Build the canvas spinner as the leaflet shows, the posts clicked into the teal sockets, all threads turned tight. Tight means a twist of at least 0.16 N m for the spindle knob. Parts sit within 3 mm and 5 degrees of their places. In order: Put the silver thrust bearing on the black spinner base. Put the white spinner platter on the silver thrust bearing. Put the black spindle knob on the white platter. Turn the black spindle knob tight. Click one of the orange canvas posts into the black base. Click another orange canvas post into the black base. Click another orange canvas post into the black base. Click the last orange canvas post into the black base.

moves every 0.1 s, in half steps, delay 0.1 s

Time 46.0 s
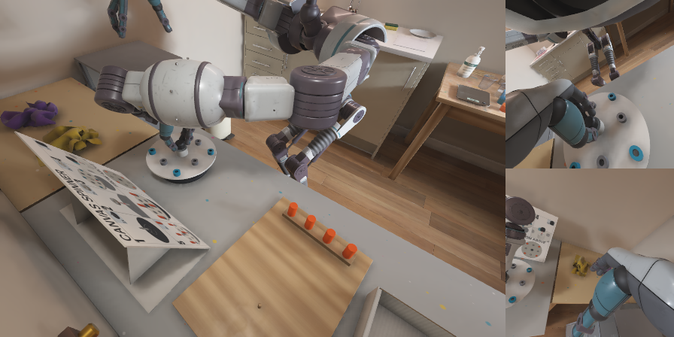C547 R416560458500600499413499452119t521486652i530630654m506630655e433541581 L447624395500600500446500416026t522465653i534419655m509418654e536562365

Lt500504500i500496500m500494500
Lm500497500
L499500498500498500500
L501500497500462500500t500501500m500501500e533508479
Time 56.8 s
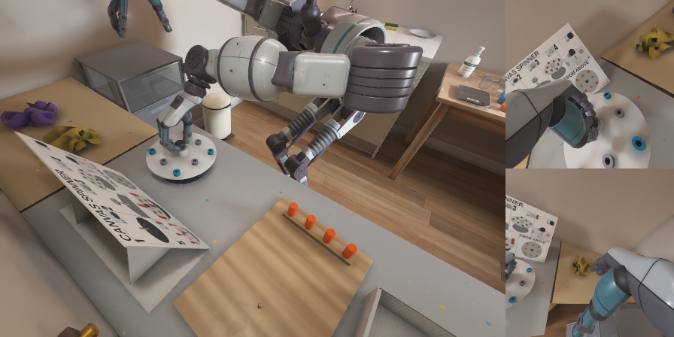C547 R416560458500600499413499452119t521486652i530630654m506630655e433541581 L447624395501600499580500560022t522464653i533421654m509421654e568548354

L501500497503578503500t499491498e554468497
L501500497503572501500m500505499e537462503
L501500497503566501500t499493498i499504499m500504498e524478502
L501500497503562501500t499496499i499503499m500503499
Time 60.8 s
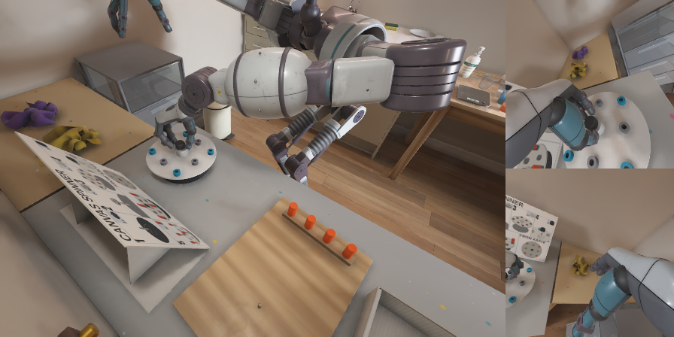C547 R416561458500600499413499452119t521486652i530630654m506630655e433541581 L447624395500600500599500487035t521470653i534414655m508414655e576540355

L498498501500434500500e488534492
L498500501498426501500e476558487
L500502500498422501500e460552496
L498500501498414501500e440520510
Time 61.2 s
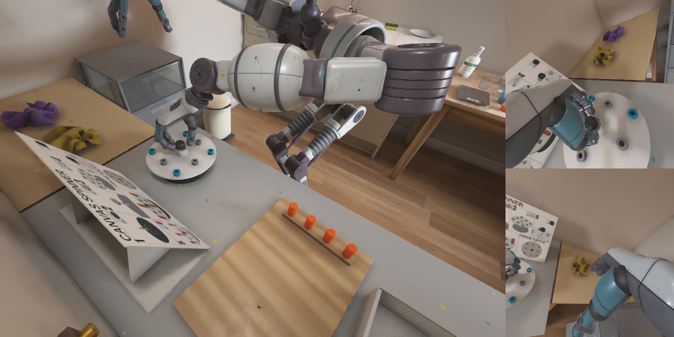C547 R416560458500600499413499452119t521486652i530630654m506630655e433541581 L447624395500600501594500535035t521470653i534414655m508414655e572549353

L497500503498404501500
L497498503497394499500e395476539
L499500503497386497500
L498500501497386497500
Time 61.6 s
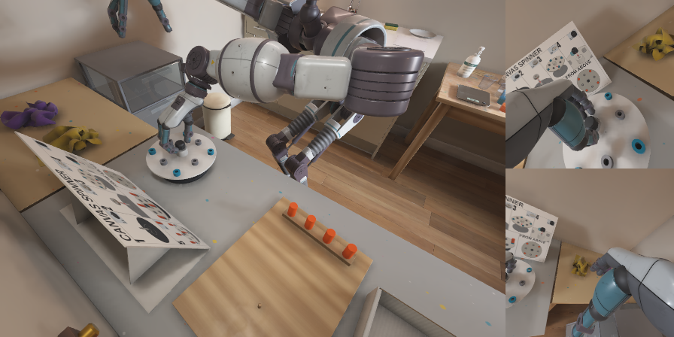C547 R416560458500600499413499452119t521486652i530630654m506630655e433541581 L447624395499600501548499588035t521470653i534414655m508414655e553546360

L498500501497394497500
L498500501497422497500t500497500i500505500m501504500
L501500502497462497500t500495500i500506500m501505500
Lm500505500
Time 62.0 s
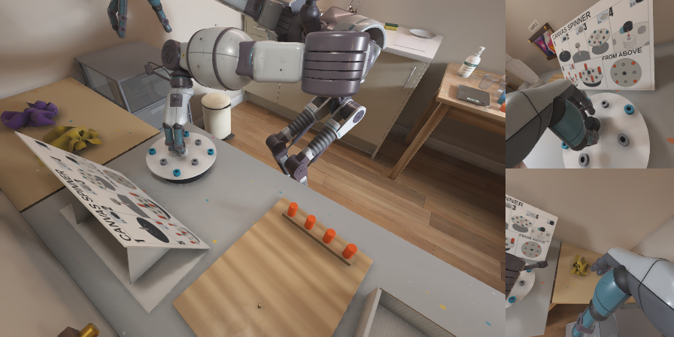C547 R416561458500600499413499452119t521486652i530630654m506630655e433541581 L446624395499600500485500599032t522469653i534416655m509416655e538545367

L502500499499498498500t500496500m500503500
Lt500496499i499504499m500502499
Lt501487497i499508498m500506498
Lt502479494i498511497m499509496
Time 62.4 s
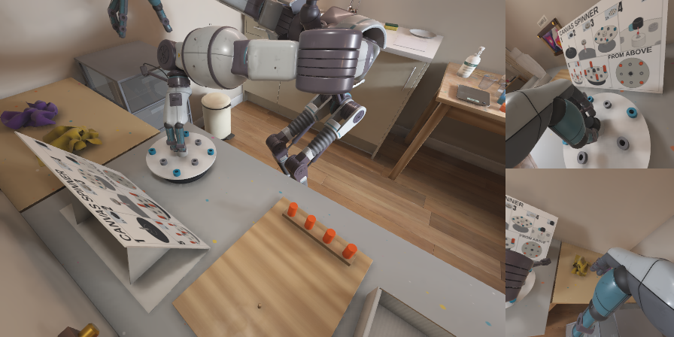C547 R416560458500600499413499452119t521486652i530630654m506630655e433541581 L447624395500600499483501599025t522465653i534420655m509420654e538545368

Lt502481495i499510497
L500500500500526500500i499510497
L500500500500570500500t502484496m500507498
L502500499502602499500t502486497i499508498m500506499
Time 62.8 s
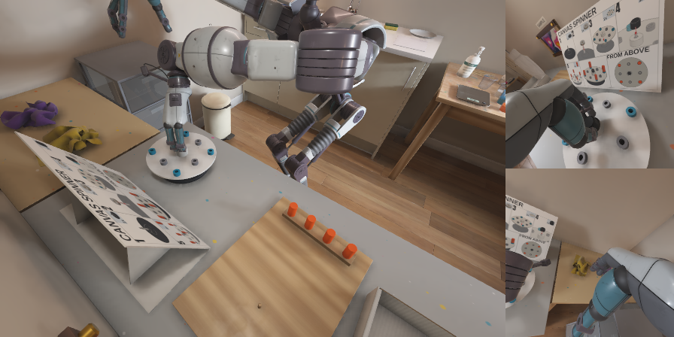C547 R416561458500600499413499452119t521486652i530630654m506630655e433541581 L447624395500600499496501600022t521464653i534421654m508422653e543544365

L504500499502612499500t502488497i499507498m500505499e610510447
L504500499501612502500t501490498i499506499m500504499
L502500499503606501500t499493498i499505499m500502499e611532453
L502500499503598501500t499496499i499504499m500501499e598524464
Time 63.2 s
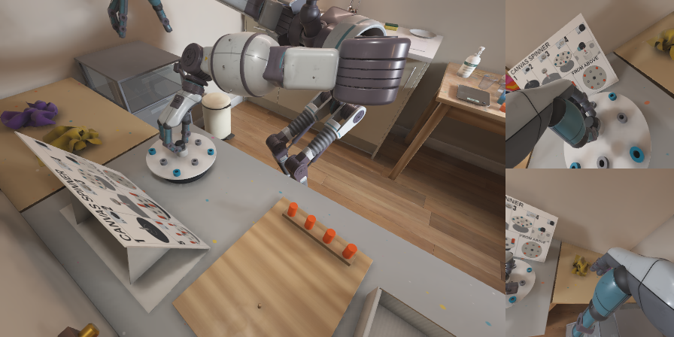C547 R416560458500600499413499452119t521486652i530630654m506630655e433541581 L447624395501600499568500573022t523464653i534421655m509422654e564546356

L502500499503588503500t499497499i499503499m500500499e573494484
L502500499503578501500t499498499e551458500
L502500499503572501500e536462504
L501500497503566501500t499495499i499505499m500503500
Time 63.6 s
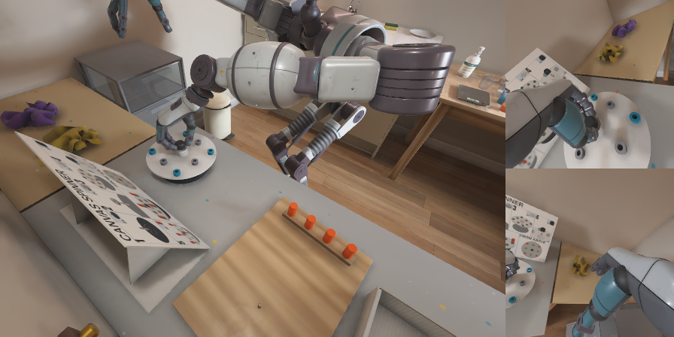C547 R416560458500600499413499452119t521486652i530630654m506630655e433541581 L447624395501600498598500520024t522465653i534420655m509420654e575541355

L501500497504560500500t500490498i499507498m500505499e515508494
L499500498504558500500t501485496i499510497m500507497
L499500498502558499500t501487497m500506498
L499500498502560499500t501489497i499508498m500505498
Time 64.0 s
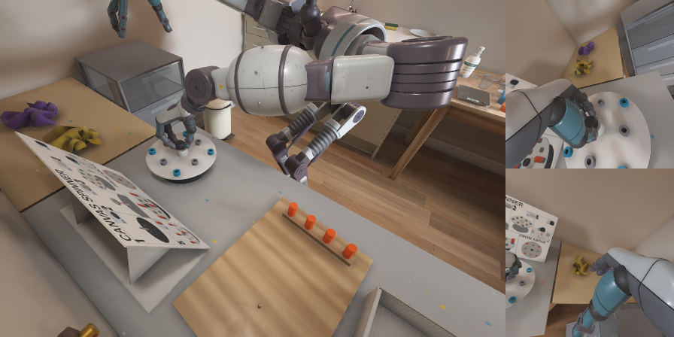C547 R416560458500600499413499452119t521486652i530630654m506630655e433541581 L447624395500600499597500475022t522464653i534421655m509422654e577545353

L499500498502562499500t500491498m500504499
L499500498502562499500t500492498i498506499
L499500498502566499500t500493499m500503499
L499500498501576497500t500495499i499505499m500502499
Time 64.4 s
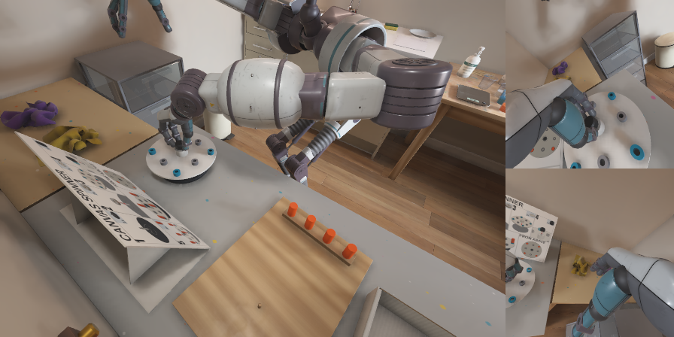C547 R416560458500600499413499452119t521486652i530630654m506630655e433541581 L447624395499600499577500436023t522464653i534420655m509421654e572554352

L499500498501586497500t499497499m500501499
L497502499501596497500t499498500i499504499e408540521
L497500499501608497500t499499500i499504499m500501500
L498500501500614496500
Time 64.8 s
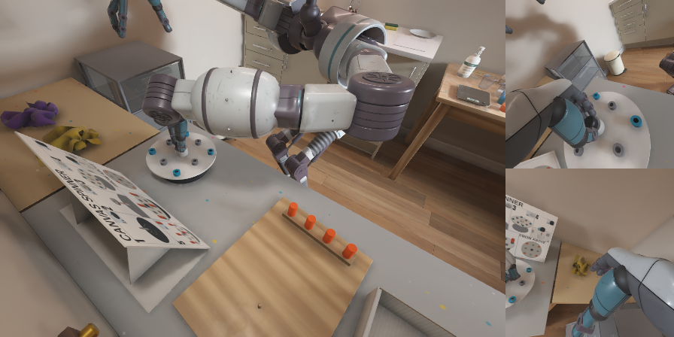C547 R416560458500600499412499452119t521486652i530630654m506630655e433541581 L447624395499600500522500403024t522464653i534420655m509420654e555562356

L498500501499612496500i500504499
L498500501499584496500t500499500i500502500m500501500
L498500501499546496500t501500500i500499500m500500499
L500500500499518496500m500499500
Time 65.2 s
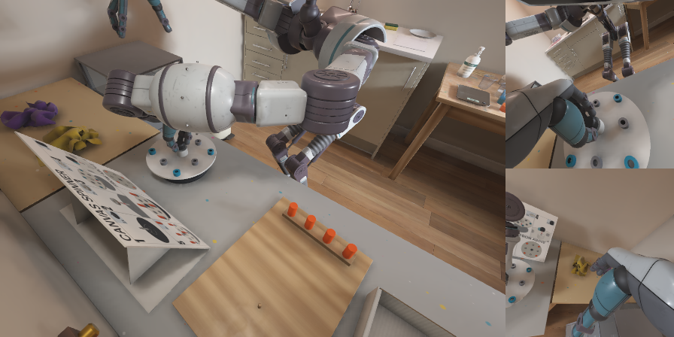C547 R416561458500600499413499452119t521486652i530630654m506630655e433541581 L446624395499600500456500410025t521465653i534419655m509420655e539563363

Lt500501500i500499500m500498500
Li500499500
L500500500t500503500i500497500m500497500
Lt500504500i500496500m500495500
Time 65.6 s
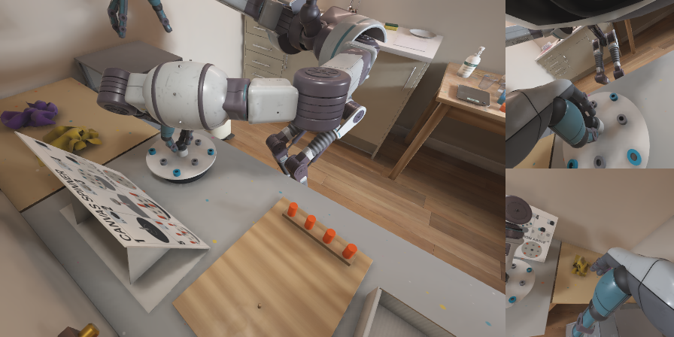C547 R416560458500600499413499452119t521486652i530630654m506630655e433541581 L447624395500600500452500412027t522466653i534418655m509418655e537563364

Li500496500m500497500
Lm500498500
Lt500501500i499499499
L500500500500474500500i499501499
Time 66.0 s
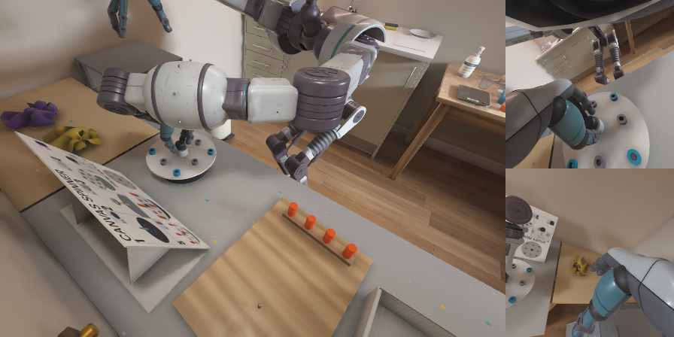C547 R416560458500600499413499452119t521486652i530630654m506630655e433541581 L447624395500600500452500412035t522469653i534413655m509415655e537563364

L500500500500430500500
L504500499501394502500e603502449
L506498498501382502500
L506498498501386504500
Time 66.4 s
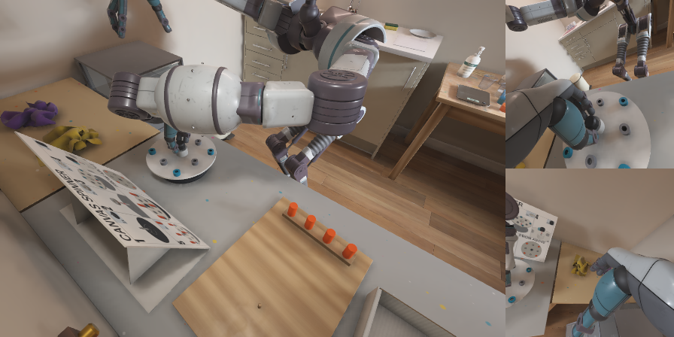C547 R416561458500600499413499452119t521486652i530630654m506630655e433541581 L447624395501600499504499400035t522470653i533414654m509414655e554562356

L503498501501396504500
L501498502501406504500
L501498502501418504500
L503498501501430504500e550462497
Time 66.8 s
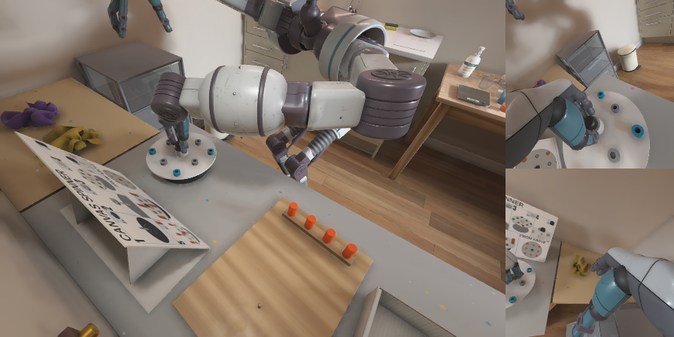C547 R416560458500600499413499452119t521486652i530630654m506630655e433541581 L447624395501600499569498428035t522470653i533414654m509414655e571554352

L502500499501436504500
L500500500501438502500
L500498500501440502500
L501498502499442503500e506446515
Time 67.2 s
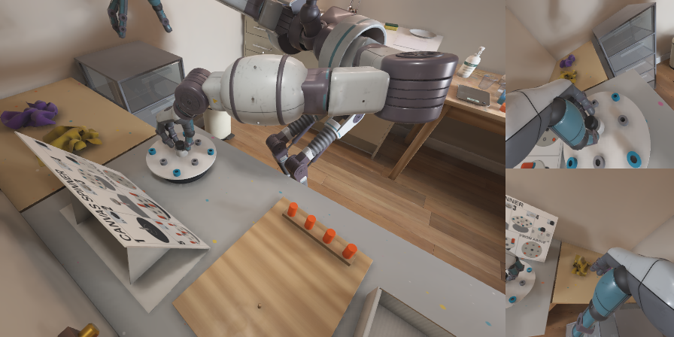C547 R416560457500600499413499452119t521486652i530630654m506630655e433541581 L447624395501600500594499467035t522470653i533414654m509414655e576543354

L501500502498442501500e500464511
L501500502498440501500e496496501
L501502502498434501500e488534492
L498502501498428501500e480558486
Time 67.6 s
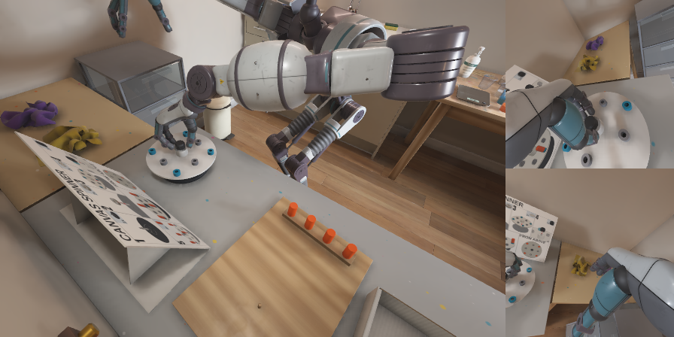C547 R416560458500600499413499452119t521486652i530630654m506630655e433541581 L447624395500600500600499510035t521470653i533414654m509414655e575542354

L497500499498424501500e463556492
L498500501498414501500
L499500503498404501500e414486527
L497500503497394499500
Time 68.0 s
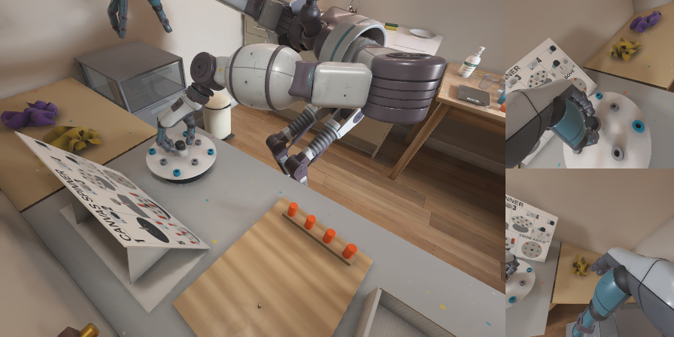C547 R416560457500600500413499452119t521486652i530630654m506630655e433541581 L447624395499600501577500564035t522470653i533414654m509414655e564547356

L497500503497386497500e383482547
L496500501497388497500
L498502501497398497500t500499500m500501500
L500500500497426497500t500496500i500503500m500504500e429484543
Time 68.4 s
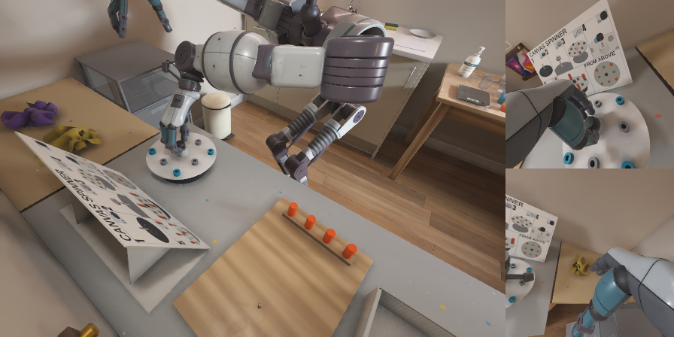C547 R416561458500600499412499452119t521486652i530630654m506630655e433541581 L447624395498600500509500600035t522470653i533414654m509414655e543545365

L501500502499466496500t500495500i500504500m500505500
Lt500495500i500504500m500505500
L503500501499500498500t500499500i501500500m500501500
Lt500491498i500503499m500504498
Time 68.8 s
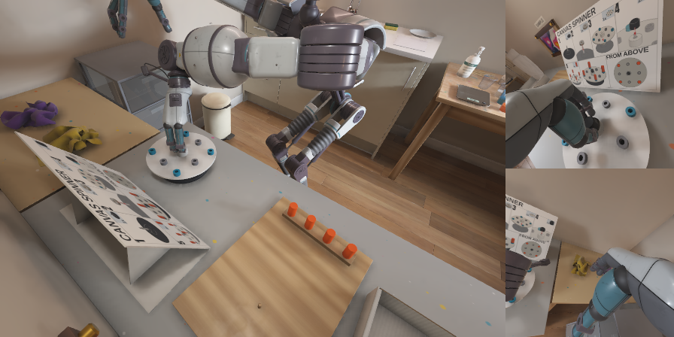C547 R416560458500600499413499452119t521486652i530630654m506630655e433541581 L447624395499600500486500599026t522465654i533418654m509419655e538543368

Lt501488497i500505499m500505498
L500500500500528500500t500491497i499503499m500504498
L501500497500572500500t500490497i499504499m500505498
L501500497502602499500t501490497i499504499m500506498e592500453
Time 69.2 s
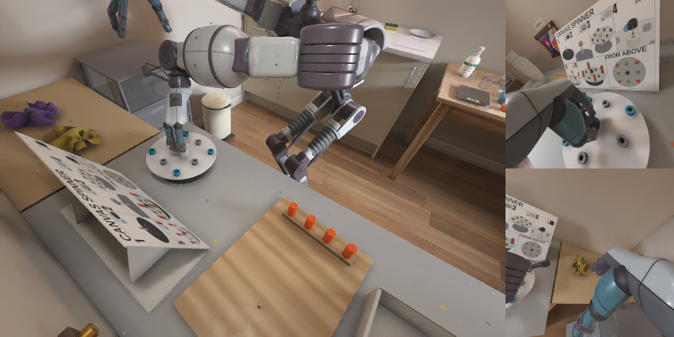C547 R416561458500600499413499452119t521486652i530630654m506630655e433541581 L447624396500600499499501600023t522463653i533420654m508420654e544542366

L503498497502612499500t501486497i500505499m500507498
L501498497503612501500t501483496i499506499m500508498e617526446
L502500499503608503500t501480494i499507498m500508497
L501498497503600503500t500482494e598520466
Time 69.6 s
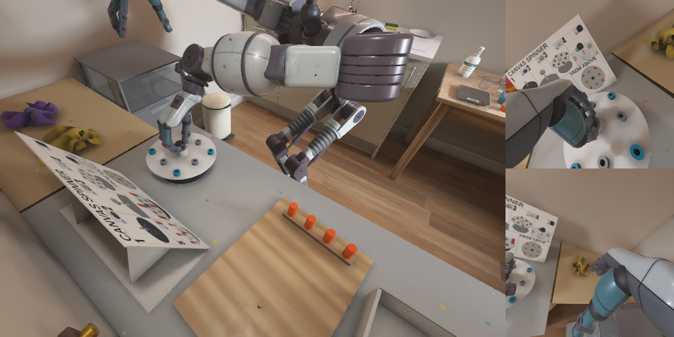C547 R416560458500600499413499452119t521486652i530630654m506630655e433541581 L447624395501600499571500571021t523463653i533421654m508421654e565546356

L501498497501586504500t500485496i499505499m500506498e570486487
L501500497503576501500t499488497i499504499m500505498e546458502
L499498498502570499500t499489497
L499498498503564501500t499491498i500504499m500505499e522486501
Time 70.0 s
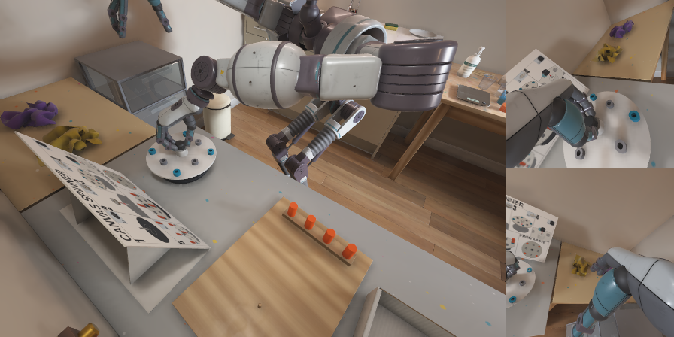C547 R416560458500600499413499452119t521486652i530630654m506630655e433541581 L447625395501600499598499517022t523462653i533420654m508420654e575541355

L499500496504560500500t499491498i500503499
L499498498503558501500t500492498m500504499
L499498498502558499500t500493498
L499500498502560499500t499493498i499502500m500503499
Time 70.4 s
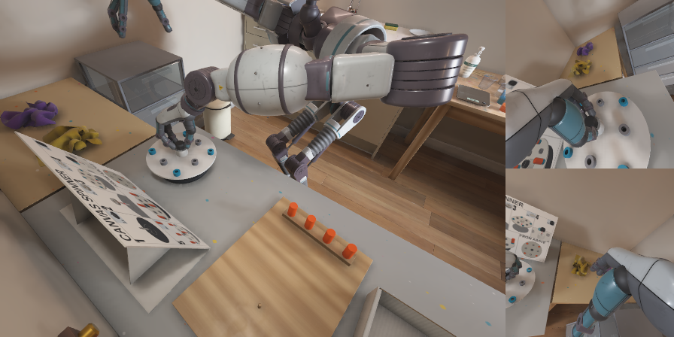C547 R416560458500600499413499452119t521486652i530630654m506630655e433541581 L447625395500600499596500474022t522463653i534420654m508420654e576544354

L497500499502562499500t499494499
L499500498502564499500t499493498
L499500498501570497500
L497500499501580497500t499495498i500502499m500502499
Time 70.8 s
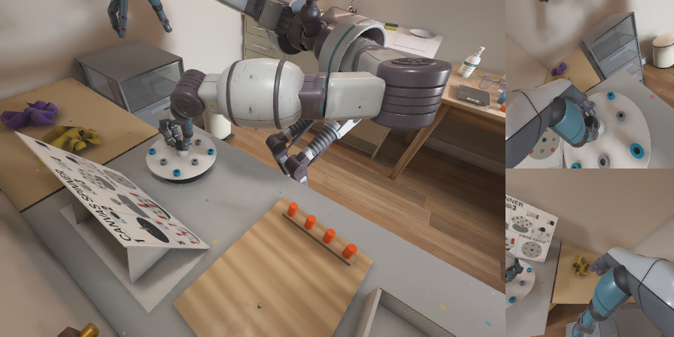C547 R416560458500600499413499452119t521486652i530630654m506630655e433541581 L447624395499600499575500434023t522463653i533420655m508420654e571555352

L497500499501588497500t499496499
L498500501501598497500m500503499e406536524
L498500501499608498500t499491498i499504499m500505498
L496500501499614496500t500486496i499507498m500508497
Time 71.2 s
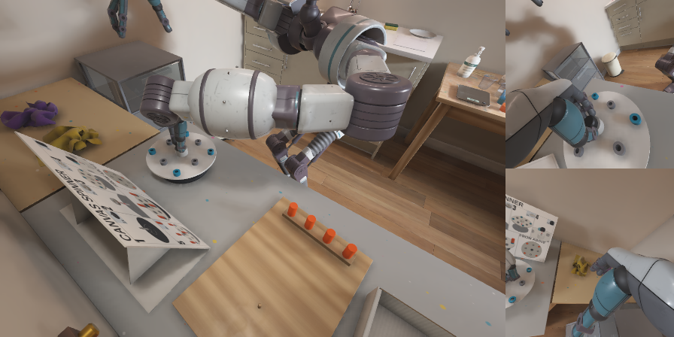C547 R416560458500600499413499452119t521486652i530630654m506630655e433540581 L447624395499600500518500402023t522463653i534419654m508420654e554562356

L498500501499606496500t500490497i499505499m500505498
L499498503499572496500t500498500i500501500m500501500
L499498503497536497500t500501500i500499500m500499500
L500498500497512497500t499502500i500498500m500498500
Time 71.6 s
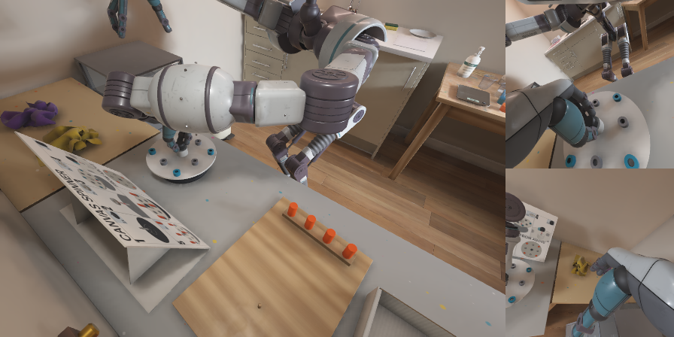C547 R416561458500600499413500452119t521486652i530630654m506630655e433541581 L446624395499600501457501410023t523463653i534420654m508420654e539562363

Lm500498500
Lt499501500i500498500m500498500
Lt500503500i500497500m500497500
Lt500503500m500497500
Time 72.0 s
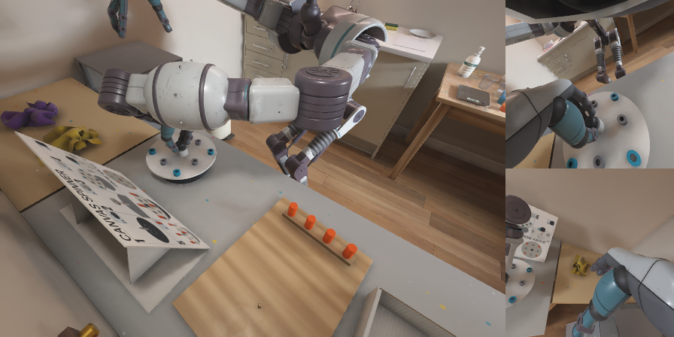C547 R416560458500600499413499452119t521486652i530630654m506630655e433541581 L446624395500600500454500411027t522465653i534417654m508418654e538562364

L502500499500486500500t500503500
L503500501500444500500t500502500e554504472
L504500499500402500500m501499500
L503498497501382502500t499501500
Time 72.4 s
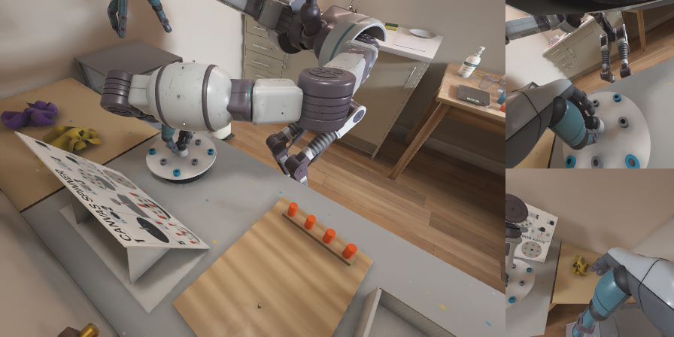C547 R416561458500600499413499452119t521486652i530630654m506630655e433540582 L446624395501600499479499402033t522468653i534415654m508415654e547562359

L504498499501384502500
L503498501501396504500
L501498502501406504500t500501500i500499500e590470479
L503498501501416504500
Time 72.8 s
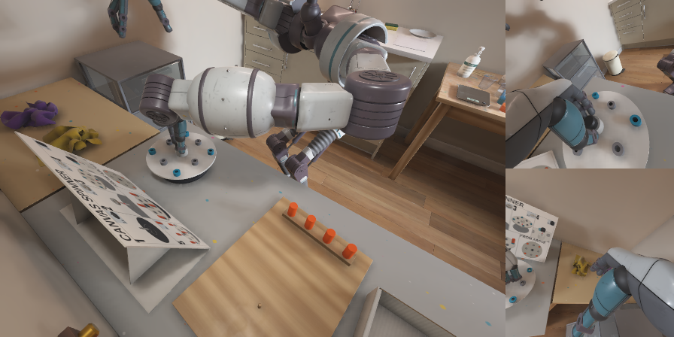C547 R417560458500600499413499452119t521486652i530630654m506630655e433541581 L447624395501600499555498416034t521469653i534415654m509414654e567556353

L503500501503426503500
L500494500501434504500e537456501
L503498501501438502500
L501500502499440503500
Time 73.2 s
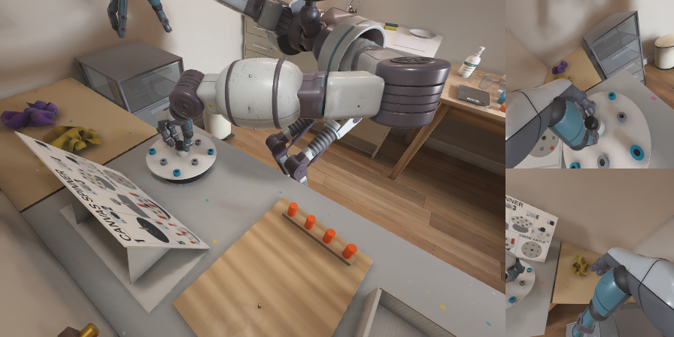C547 R416560458500600499413499452119t521486652i530630654m506630655e433541581 L447624395501600500589499455035t521470653i534414654m509414654e576547353

L501502502499442503500
L500500500498444501500e499458513
L501500502500444500500e497492503
L501500502500440500500e495530491
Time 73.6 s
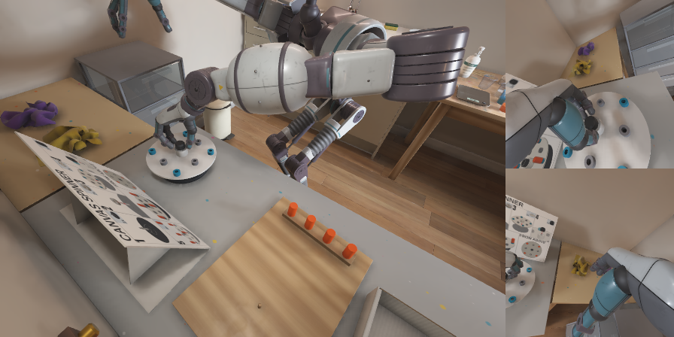C547 R416560458500600499413499452119t521486652i530630654m506630655e433541581 L447624395500600500600500495035t521470653i534414654m509414654e576539355

L500502500498430501500e481554488
L497500499498422501500e464566490
L496500501498416501500e444554499
L499500503497408499500
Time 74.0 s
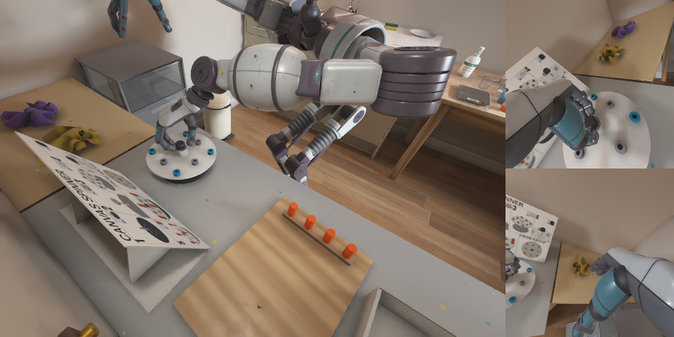C547 R416560458500600499413499452119t521486652i530630654m506630655e433541581 L447624395500600501589500546035t521470653i534414654m509414654e570551353

L499500503497398499500e403488532
L497498503497390499500
L497500503497386499500
L498502501497392497500
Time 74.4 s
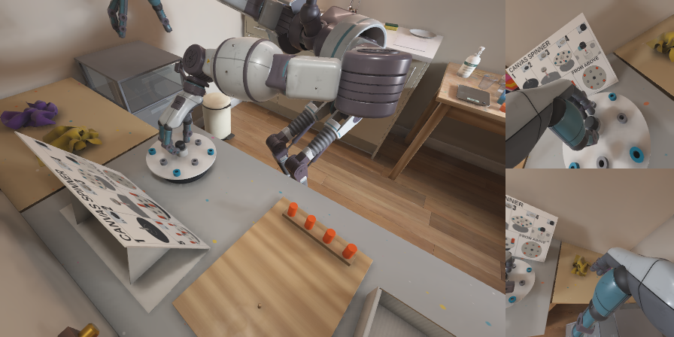C547 R416560458500600499412499452119t521486652i530630654m506630655e433541581 L447624395498600501534499594035t521470653i534414654m509414654e549548361

L498502501496408495500t500499500i500501500m500501500
L500500500498446494500t500496500i500504500m500504500
L501498502499480496500i500508500
Lt500496500i500504500m500504500
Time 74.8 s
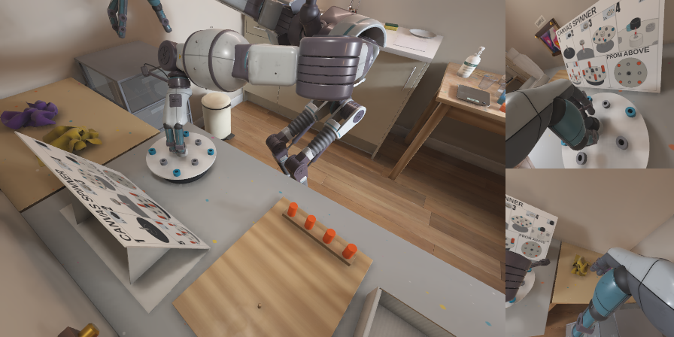C547 R416561458500600499413500452119t521486652i530630654m506630655e433541581 L446624395499600500482500598031t521468653i534416654m509416654e538547367

Lt500496500i500504500m500504500
Lt500501500i500503500m500504500
Lt500496499i499502500m500501500
Lt501487497i499505499m499505498
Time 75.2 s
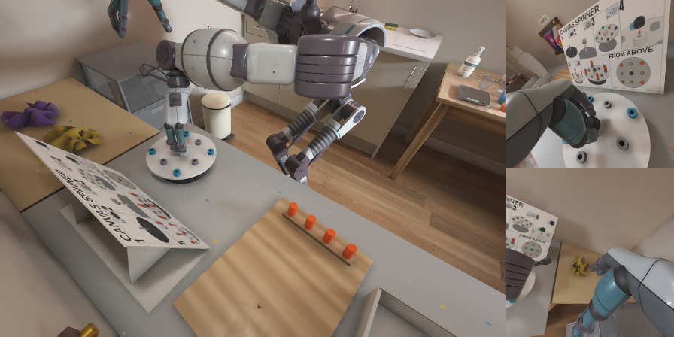C547 R416560458500600499413499452119t521486652i530630654m506630655e433541581 L447624395500600499481501598026t522466653i534421655m509420655e537547367

Lt502478494i498509497m499508496
Lt502478494i499510497m499509496
L500500500500510500500t501478493i499511496m500511496
L502500499500552500500i499511497
L502500499501592502500t500486496i499507498m500508498e581494459
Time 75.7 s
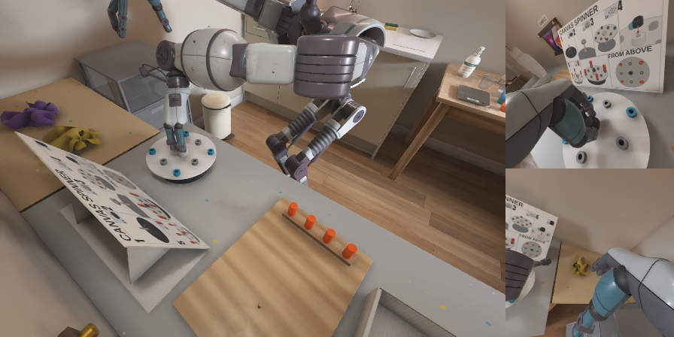C547 R416561458500600499413499452119t521486652i530630654m506630655e433541581 L446624395500600499488501599021t522463653i534422654m509420654e540546366

L504500499503614501500
L503500497503616501500t501484495i498508498m499509497e619518446
L504500499503612501500t501481494i498509497m499510496
L502500499503606501500t501478493i498510497m500510496
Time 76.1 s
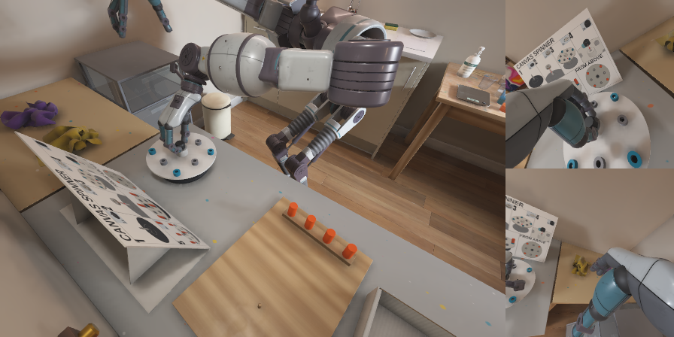C547 R416560458500600499413499452119t521486652i530630654m506630655e433541581 L447625395501600499562500578022t522463653i534422654m509421654e562548356

L501500497503594501500e582500478
L503500497503580503500e560468495
L501500497503574503500e543464501
L501500497503568501500
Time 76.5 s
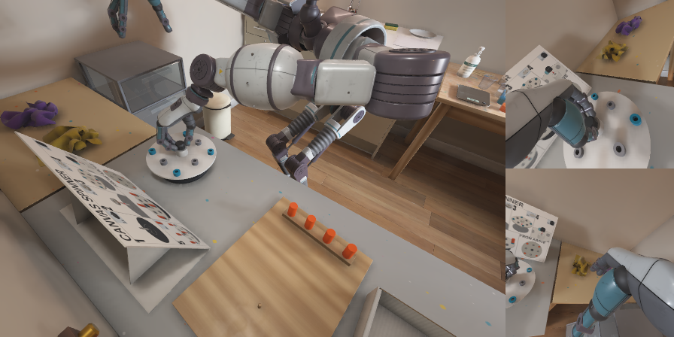C547 R416560458500600499413499452119t521486652i530630654m506630655e433541581 L447625395500600499597500524021t523463653i534422654m509421654e575544354

L501500497503564501500e518498498
L500500496502560499500
L499500496502558499500
L499500498502558499500
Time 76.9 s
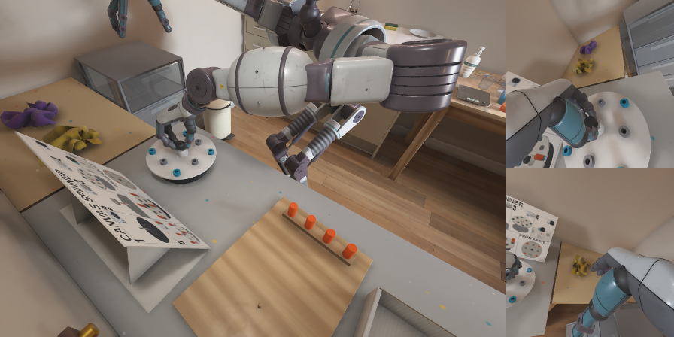C547 R416560458500600499413499452119t521486652i530630654m506630655e433541581 L447625395500600498598500478021t523463653i534422654m509421654e577545353

L499500498504562499500e485558488
L499500496504564499500t499479494
L499500498502564499500
L499500498499564498500
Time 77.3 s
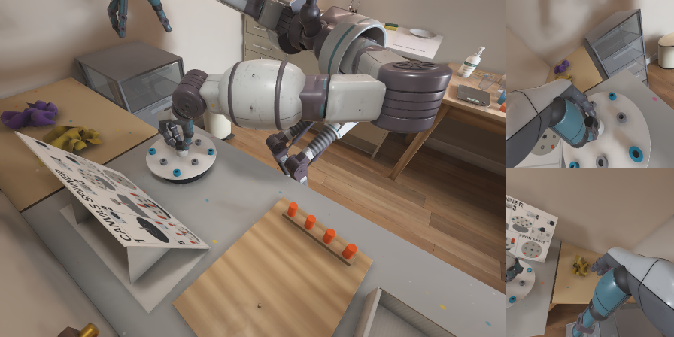C547 R416560458500600499413499452119t521486652i530630654m506630655e433541581 L447625395499600500578500438021t523463653i534422654m509421654e573556352

L497500499501566497500
L497500499501566497500
L497500499501566497500
L497500499499568498500
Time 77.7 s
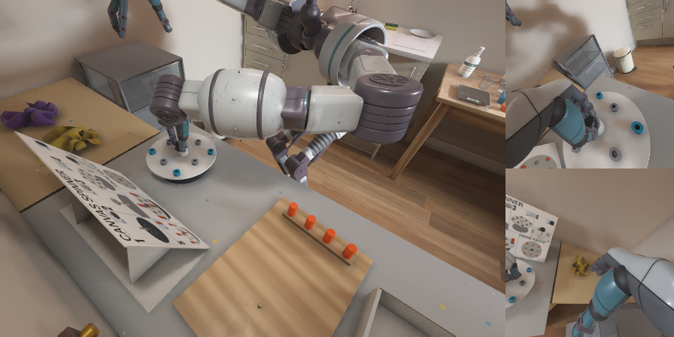C547 R416560458500600499413499452119t521486652i530630654m506630655e433541581 L447625395499600500542500409021t522463653i534422654m509420654e562561354

L497500499499568498500
L497500499499558498500
L497500499499546498500
L498500501499530498500
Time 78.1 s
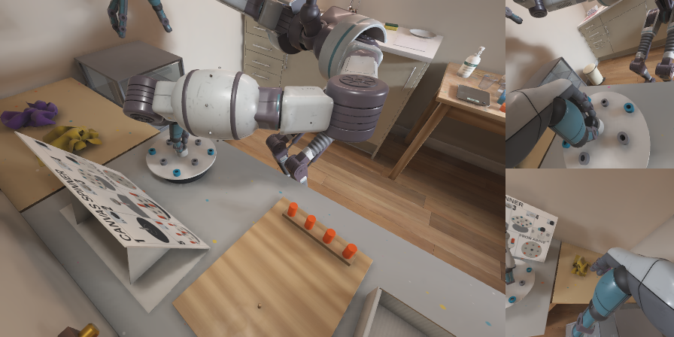C547 R416560458500600499413499452119t521486652i530630654m506630655e433541581 L447624395499600500499500400021t524463653i534422654m509421654e550563358

L500500500
Lt496479493i498512496
hold
L500500500499502498500
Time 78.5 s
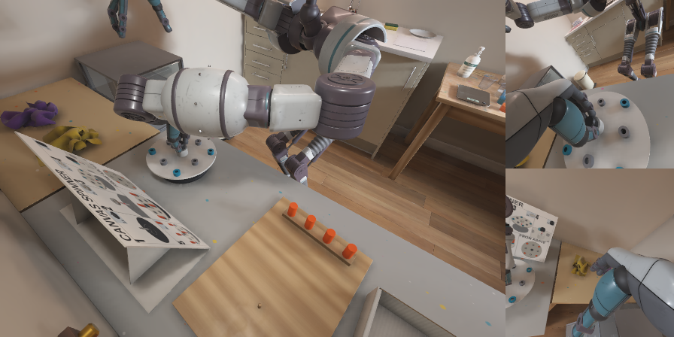C547 R416560458500600499413499452119t521486652i530630654m506630655e433541581 L447624395500600500490500401021t524463653i533421654m509421654e548563358

L500500500499510498500e487508505
L500500500500520500500t495480493
L500500500500526500500
L500500500500526500500
